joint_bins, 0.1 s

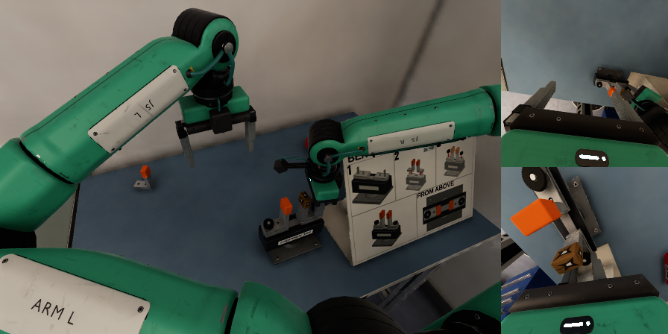R joints 102 -19 -110 77 -74 74 -12, 458 237 120, 2 -7 -100, 97 23 0, 24. L joints 131 86 -108 120 -75 107 -114, 410 455 317, 0 -1 -100, 50 -87 0, 110. Torso joints 673. Base. Camera 40 334 648, 71 12 -70, 15 -99 -2

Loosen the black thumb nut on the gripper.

127 130 130 131 122 128 91 0 128 128 128 128 128 128 128 255 128 128 128 128
